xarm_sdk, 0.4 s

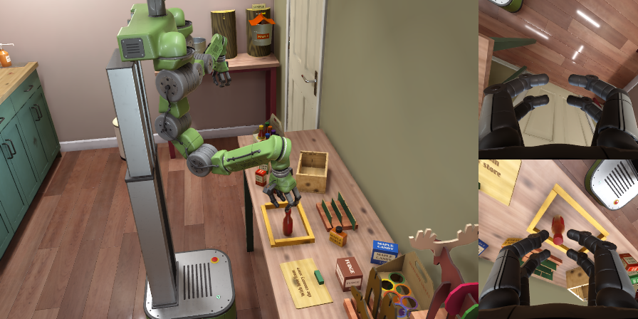R 415 -362 975, 13 10 -99, -63 78 0, 27, tips 18 -22 147, 18 22 147, -18 22 146, -18 -22 146. L 286 728 1026, 0 0 -100, -43 90 0, 26, tips 19 21 131, 18 -21 130, -18 -22 130, -18 22 131. Base. Camera 141 -1502 1879, 9 85 -52, 99 -13 -4
right.set_servo_cartesian([414.8, -361.5, 975.3, -179.9, 9.5, -141.0])
right.set_gripper_position(182)
right.move_thumb(18.3, -21.5, 146.8)
right.move_index(18.4, 21.5, 146.5)
right.move_middle(-18.4, 21.7, 146.4)
right.move_ring(-18.4, -21.6, 146.5)
left.set_servo_cartesian([286.4, 727.8, 1025.6, 180.0, 0.0, -154.8])
left.set_gripper_position(177)
left.move_thumb(18.5, 21.2, 130.7)
left.move_index(18.4, -21.1, 130.4)
left.move_middle(-18.4, -21.6, 130.2)
left.move_ring(-18.4, 21.6, 130.6)
base.move(0.0, 0.0, 0.0)

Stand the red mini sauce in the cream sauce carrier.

right.set_servo_cartesian([416.0, -363.4, 958.8, -180.0, 8.9, -140.9])
right.set_gripper_position(181)
right.move_thumb(18.3, -21.4, 147.0)
right.move_index(18.4, 21.2, 146.9)
right.move_middle(-18.4, 21.9, 146.8)
right.move_ring(-18.4, -22.1, 146.8)
left.set_servo_cartesian([287.3, 728.1, 1025.1, 179.9, 0.0, -154.8])
left.set_gripper_position(179)
left.move_thumb(18.5, 22.1, 131.4)
left.move_middle(-18.4, -21.7, 130.1)
left.move_ring(-18.4, 21.7, 130.5)
base.move(0.1, 0.1, 0.0)
